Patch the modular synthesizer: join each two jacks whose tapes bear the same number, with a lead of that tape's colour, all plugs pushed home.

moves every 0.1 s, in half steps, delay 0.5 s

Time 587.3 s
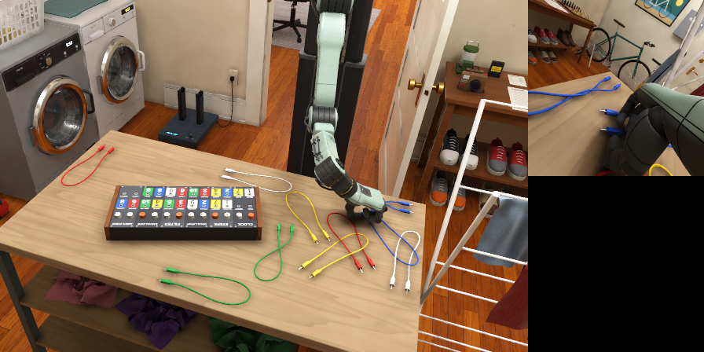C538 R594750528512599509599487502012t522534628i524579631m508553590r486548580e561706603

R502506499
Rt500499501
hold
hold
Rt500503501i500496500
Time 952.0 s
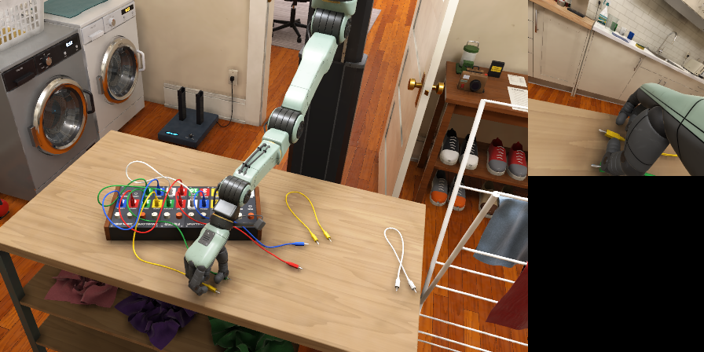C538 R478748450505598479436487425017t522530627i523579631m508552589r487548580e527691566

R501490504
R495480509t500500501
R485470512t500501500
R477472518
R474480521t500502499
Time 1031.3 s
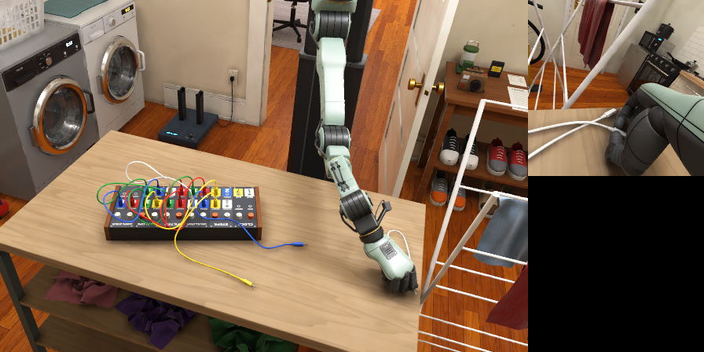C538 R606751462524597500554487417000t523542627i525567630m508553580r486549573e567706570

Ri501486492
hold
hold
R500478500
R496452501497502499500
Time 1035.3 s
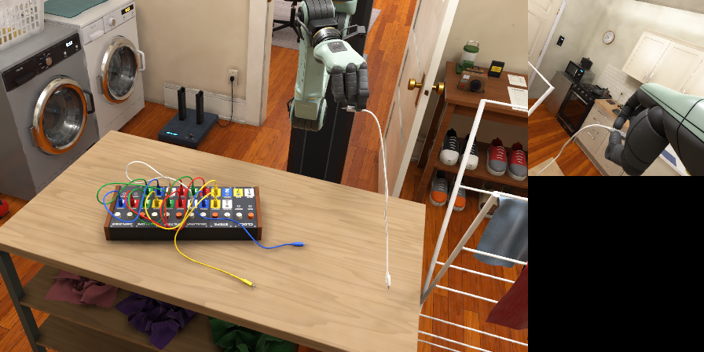C538 R554624470522587456512453413000t523542628i525566631m508554576r486552567e540669550

R485600545506498500500
R482596557508498499500t501508496i502492495
R481590566509498501500t501510496i502490494
R487588570509498501500t501511495i502488493
R492586572511498500500t501513494i502487492
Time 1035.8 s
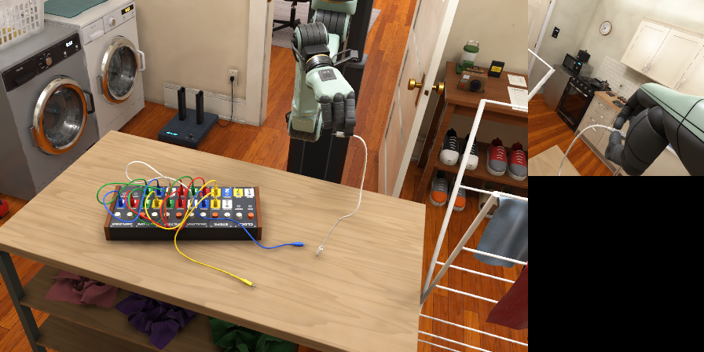C538 R551642472522588458508456411000t523542628i525566631m508554576r486552567e541682556

R496586572511496500500t502515493i503486491
R498586572511496500500t502516492i503484490
R503586572511496500500
R503586572513496501500
R503586574513496501500i502484489
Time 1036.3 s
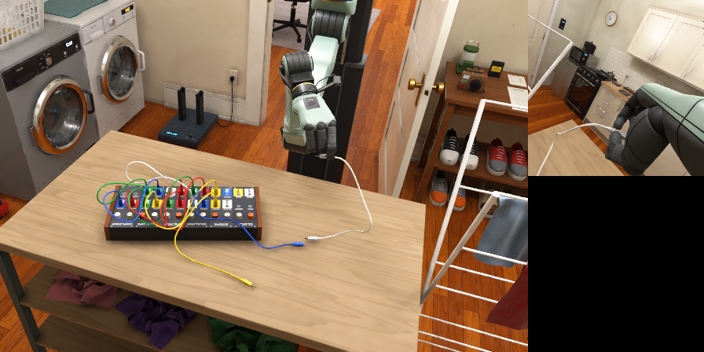C538 R547666487522590463509461408000t523542628i525566631m508554576r486552567e539704571

R501580568511498500500
R500550543
hold
Rt502514493i503486491
Rt501510495i502489494m500500499r500500499
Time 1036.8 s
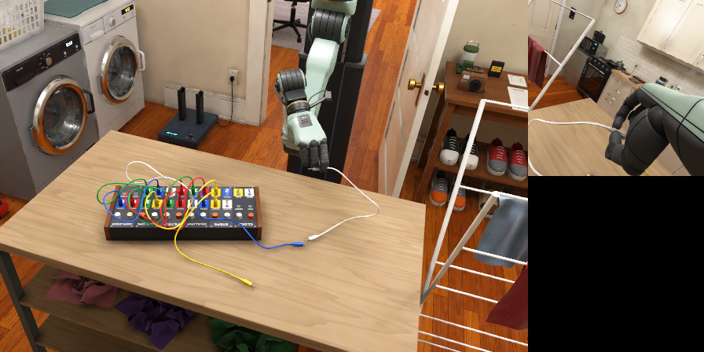C538 R547692509523594473512470405000t523543629i526566631m508554576r486552567e542721591

Rt501507497i502492496
hold
hold
Ri501492495m500500501r500500501
R500500500
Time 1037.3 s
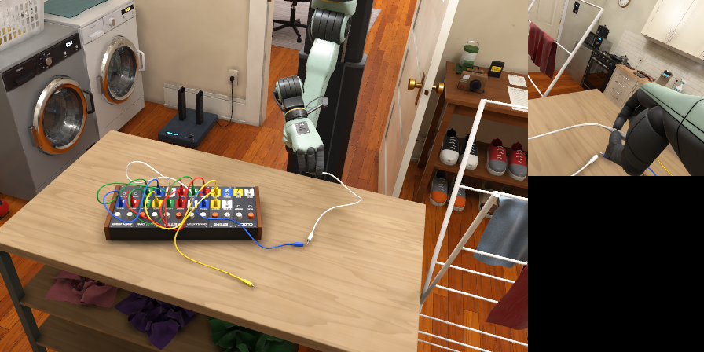C538 R548701517523595477512473404000t523543629i525566631m508554576r486552567e545727602

hold
hold
hold
hold
hold
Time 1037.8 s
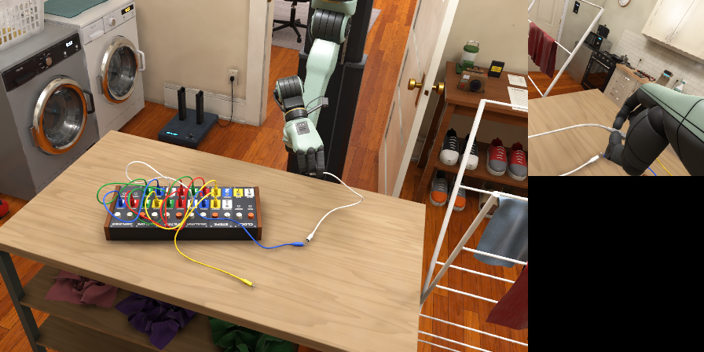C538 R548701517523595477512474404000t523542629i526566631m508554575r486552567e544727602

hold
hold
R500534532504498500500
R499568563509496501500
R498582576509496501500
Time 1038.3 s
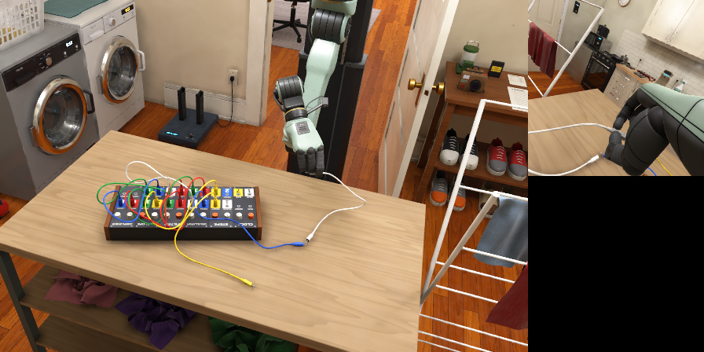C538 R548701517523595477512474404000t523542629i525566631m508554576r486552567e544727602

R495584575509498501500t501509495i502491494
R492586572509498501500t501507496i501492495
R489586571509498501500
R486588563508498499500
R485588553506498500500
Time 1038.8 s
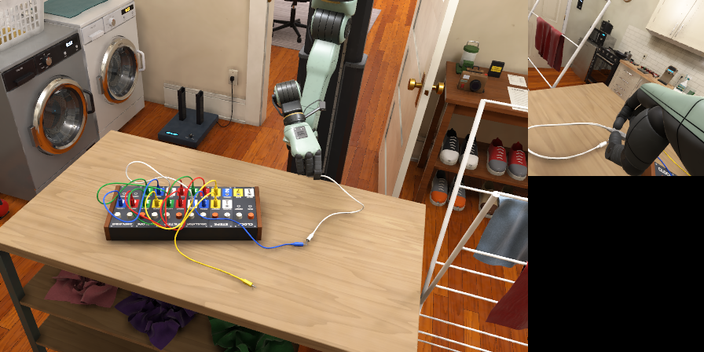C538 R547711526523595481514477404000t523542629i525566631m508554576r486552567e547731610

R487582533507498502500
R493570516t501509496i502491495
R498552505t501511495i502490494
R501532502t501510495
R500514500t501508496i502492495
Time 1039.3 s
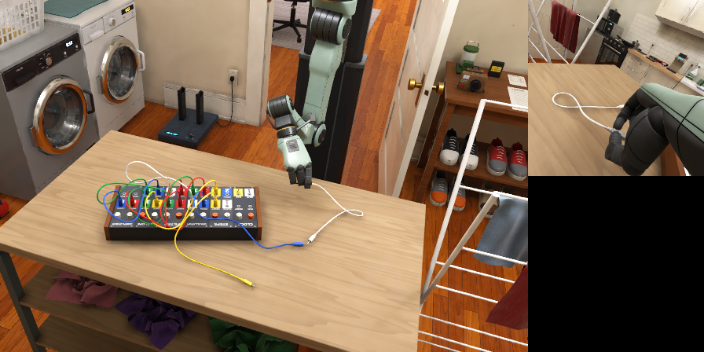C538 R544735545523597488515484402000t523542629i525566631m508554576r486552567e557738635

Rt501507497i502493496
hold
hold
hold
hold
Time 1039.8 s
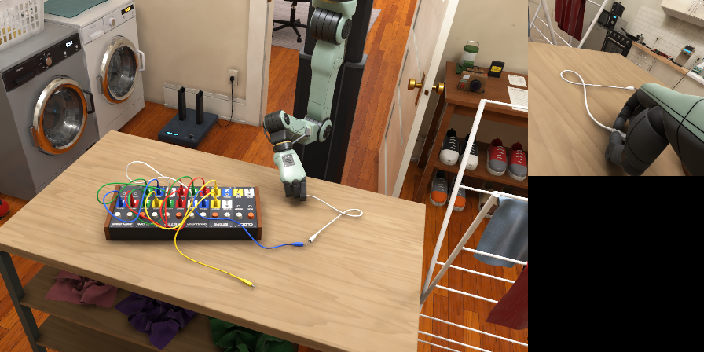C538 R543750549523597491516487402000t523542629i525566631m508554576r486552567e563738645

hold
hold
R501478497500494500500
R503454490501488502500
R504442466501478502500t501508496i500492495
R508438439501470502500
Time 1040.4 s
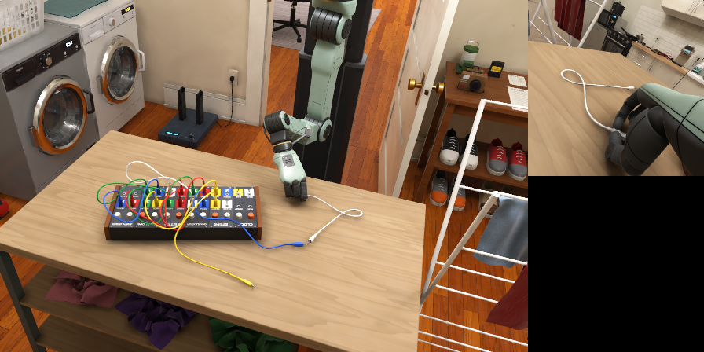C538 R543749549523597491516487402000t523542629i526566631m508554576r486552567e564738646

R513444419500464504500t501509496i501491495
R520456408498458505500t501511495i502490494
R529468405497454503500t502513494i503488493
R534478407497452503500t502514493i503487492
R540488407495450504500t502515492i502485490
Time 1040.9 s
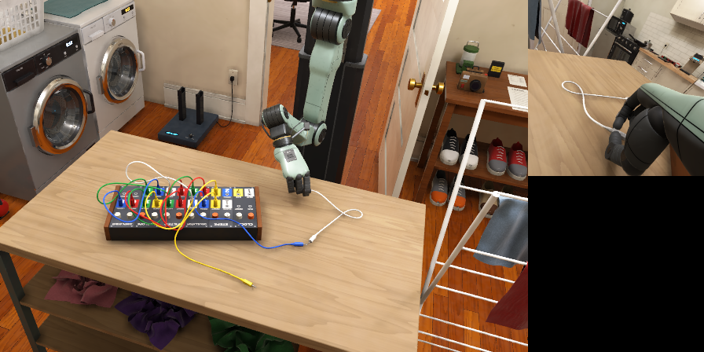C538 R544741546522597493525487404000t523542629i525566631m508554576r486552567e558738637

R547496406495450504500t502516491i499484489
R549506412493454505500
R550514420493456503500
R552524430494458500500
R552530436494462500500
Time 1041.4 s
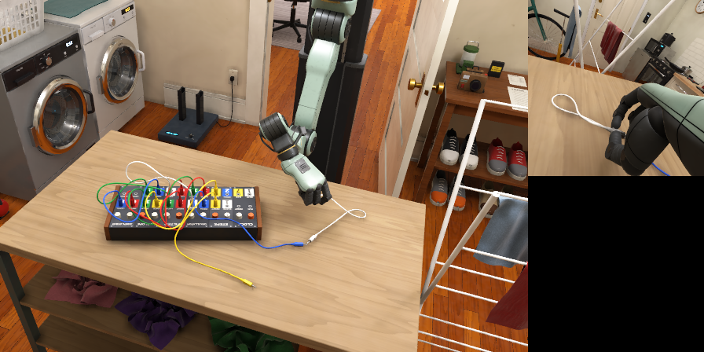C538 R550730522519598500562488422000t523543629i529566631m508554576r486552567e545729605

R550536442494466502500
R546542447494470502500
R541546456494474500500
R534548465494480500500
R525548475496484501500
